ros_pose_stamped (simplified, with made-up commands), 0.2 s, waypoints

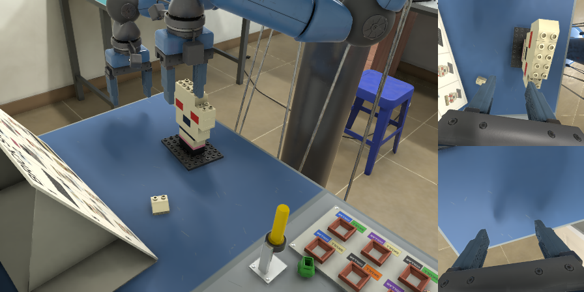R 339 -291 58, 0 0 -100, 99 -16 0, 80. L 372 -39 186, 0 -1 -100, -97 24 0, 52. Base. Camera 785 457 539, -58 -55 -59, -72 69 7
right_pose: {position: {x: 0.3391, y: -0.2905, z: 0.0583}, orientation: {x: 0.763, y: 0.647, z: 0.001, w: 0.001}}
right_gripper: {position: 0.0798}
left_pose: {position: {x: 0.3718, y: -0.0394, z: 0.1860}, orientation: {x: 0.615, y: -0.788, z: 0.001, w: 0.004}}
left_gripper: {position: 0.0518}
base: {forward: 0.0000, left: 0.0000, turn_left: 0.000}

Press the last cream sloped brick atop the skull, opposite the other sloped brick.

right_pose: {position: {x: 0.3393, y: -0.2899, z: 0.0587}, orientation: {x: 0.763, y: 0.647, z: 0.001, w: 0.001}}
left_pose: {position: {x: 0.4358, y: 0.0005, z: 0.1304}, orientation: {x: 0.576, y: -0.818, z: 0.002, w: 0.001}}
base: {forward: 0.0003, left: -0.0002, turn_left: 0.000}
